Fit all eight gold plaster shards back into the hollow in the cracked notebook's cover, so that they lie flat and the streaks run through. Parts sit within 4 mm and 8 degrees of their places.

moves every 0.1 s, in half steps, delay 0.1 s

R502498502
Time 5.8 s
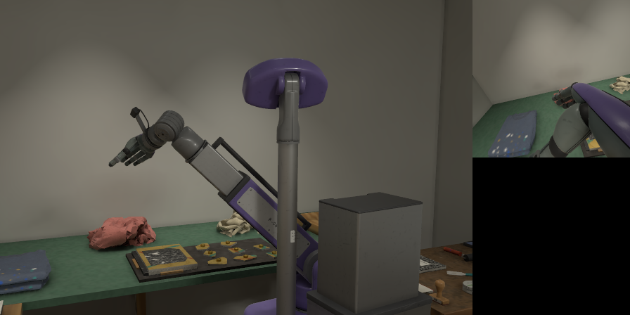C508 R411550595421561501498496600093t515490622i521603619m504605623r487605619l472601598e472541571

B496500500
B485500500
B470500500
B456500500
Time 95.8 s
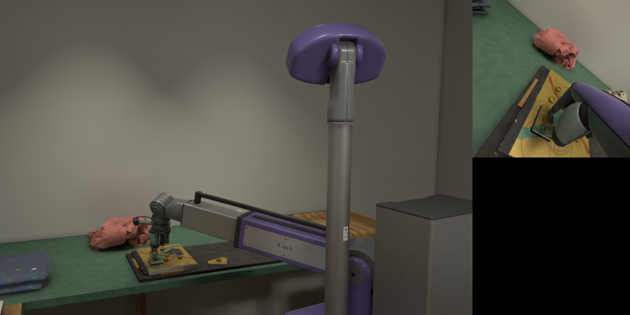C508 R428643650500600497472502596000t515538622i515565622m507533570r493529564l483531557e462595614

hold
hold
R504496501
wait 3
R502498500
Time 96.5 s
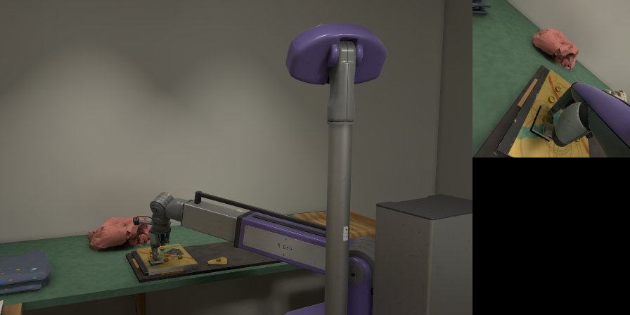C508 R428642650500600497472503596000t515538622i515565622m507533570r493529564l483531557e462595614

R502500500
R502502500500500498500
R502506500
R502506500
R502508500
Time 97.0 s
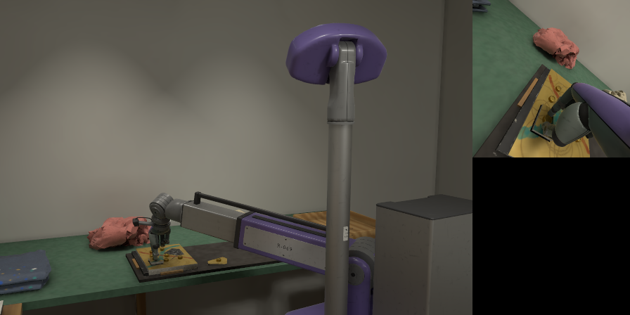C508 R428643650501600497472503596000t515538622i515565622m507533570r493529564l483531557e461595614

R502508498
R502506498
R502502500
R502500500
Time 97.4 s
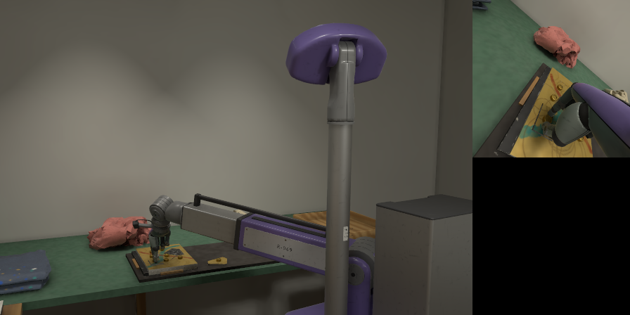C508 R428645650501600497472503596000t515538622i515565622m507533570r493529564l483531557e461597614

hold
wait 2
R502500500t501505498i501496499
Rt500499500i500499500r500500501
Ri500501500r500500501
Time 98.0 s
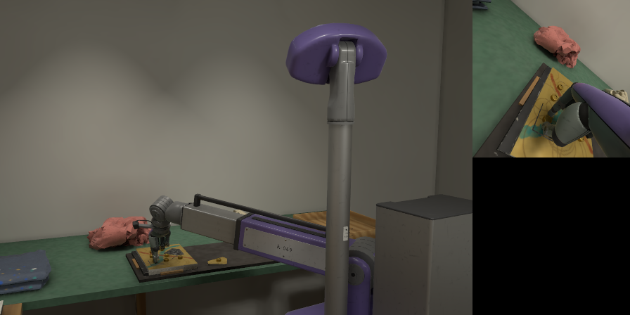C508 R428646650501600497472503596000t515538622i515566622m507533570r493529564l483531557e461598614

Rt500499500r500500499
Rt500499500i500501500r500500499
Rt500499500i500501500
Rt500497500i500503500
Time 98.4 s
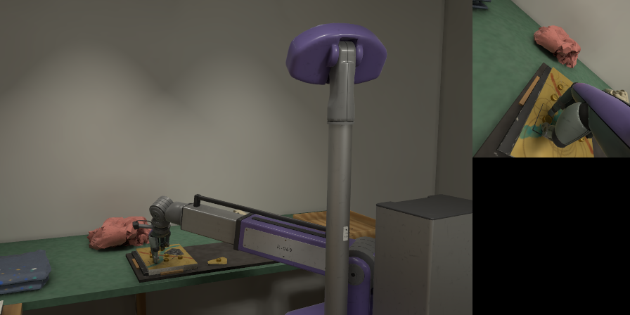C508 R428646650501600497472503596000t515536622i515567623m507533570r493529565l484531557e461598614

hold
Rt500494500i500503500m500501505r499500503l499500502
Rt500493500m499501510r499499506l499500509
Rm500500510r499501509l499500507
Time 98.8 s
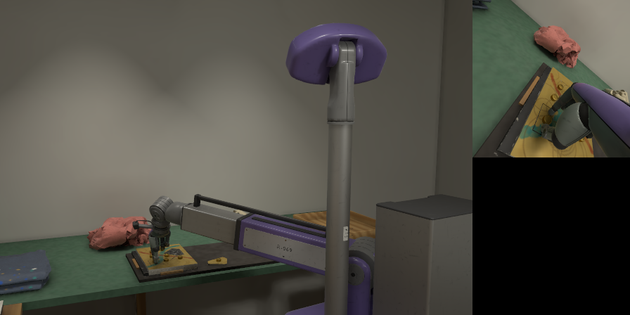C508 R428646650501600497472503596005t515532622i515570623m507533572r492529566l483531558e461598614

R502492498500496500500i500499500m499502509l500501509
R504480499502492500500m500503505l500501505
R512470503502486500500t500501500i499500500m499503506r500502505l500501506
R525468506500480500500i499499500
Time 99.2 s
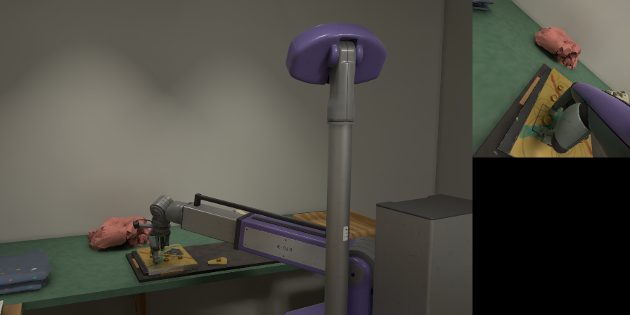C508 R428644650501600498469502595010t515527622i516570623m506535583r492530575l482532567e463595614

R547476510500476500500i500498500
R566486515500476500500
R585494521500476500500i500498500m500500501
R599498526500476500500i500501500
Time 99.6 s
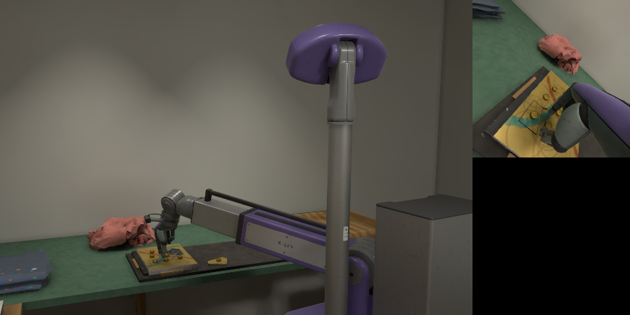C508 R438640653501600499455502589009t515528622i515568623m506536586r492531578l482532570e477593618

R608498528500476502500t500505499i500497500m500499499r500500498l500500499
R613498527500476502500t500501500i500501500m501500500r500500499l500501501
R613498527500476500500i500499500
R611498527500476500500t500503499i500497499m500500499r500500499l500500501
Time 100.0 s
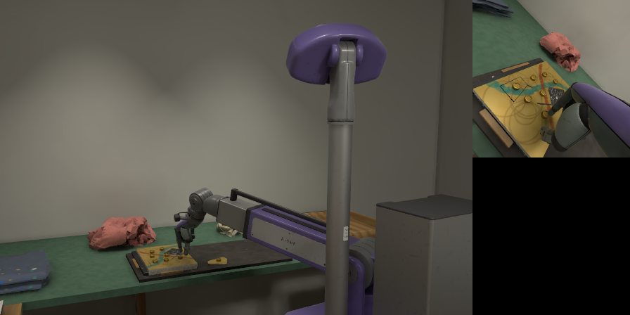C508 R458640658501600499441501581006t515531622i515567623m506536586r492531578l482532570e499594623

R605498527500476500500t500498500i500501500m500500501r499500500l500500501
R595498525500476500500t500501500i500501500m499500500
R578504519500476498500t500504499i500498500m500500499r500499498l501500499
R560514515500476498500t501509498i501492499m500498496r500499496l502499496
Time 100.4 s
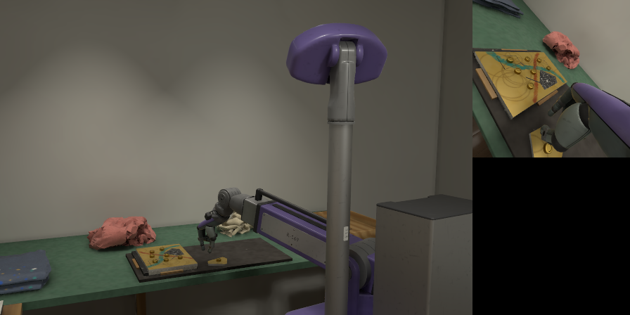C508 R475640662500600499430501572006t515530621i515567623m506536587r491531578l482532570e513594627

R541522509500480500500m500498496
R525526506500484500500t500494501i500502500m500501502r500501501l500501502
R514520503500490500500l500501502
Ri499506501
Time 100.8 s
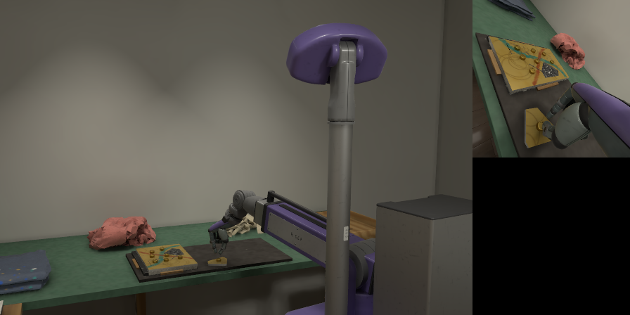C508 R484644664501600500420501560000t516535621i516562622m506535585r491531576l482532568e523598631

R502502500i500500501r500500501l500500502
Ri500499500
Ri499500500
Ri500501500
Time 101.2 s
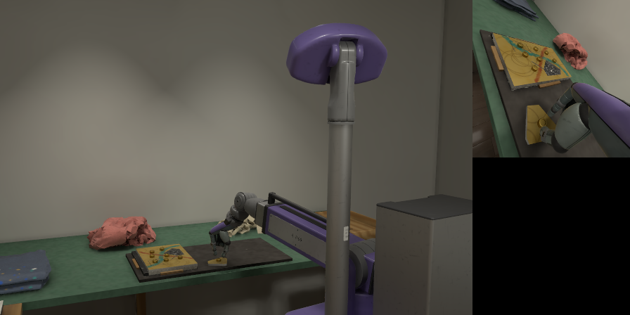C508 R484645665501600500420501560007t515528622i515565623m506537587r491532579l482532570e523598631

hold
R502504498i500501500
R502512498498500500500
R502518498
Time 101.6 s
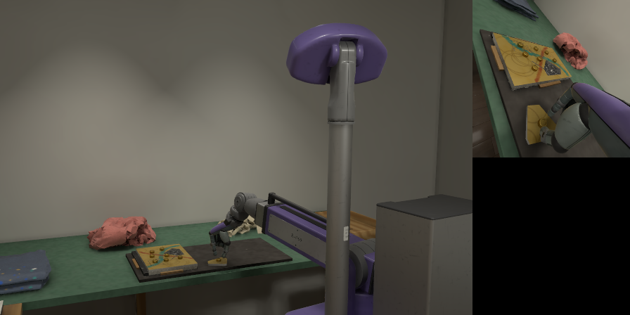C508 R484646664501600499420502560008t515528622i515566623m506537587r491532579l482532571e523599631

R502516500
R502512500t500503500i500499500
Rt500504500i500498500
R502502500t500504500
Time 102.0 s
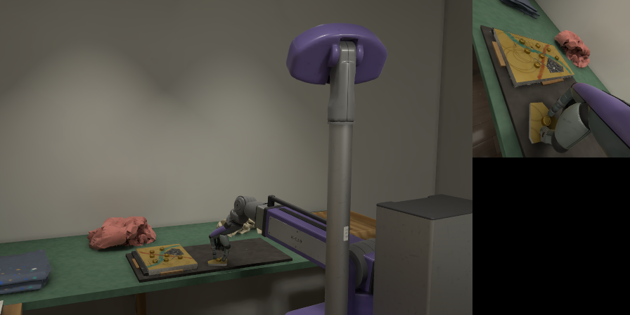C508 R484649664501600499420502560006t515530622i515566623m506537587r491532579l482532571e523601631

Rt500504500i500497499
R502500498t500504500i501496499
hold
Rt500504500i500506501
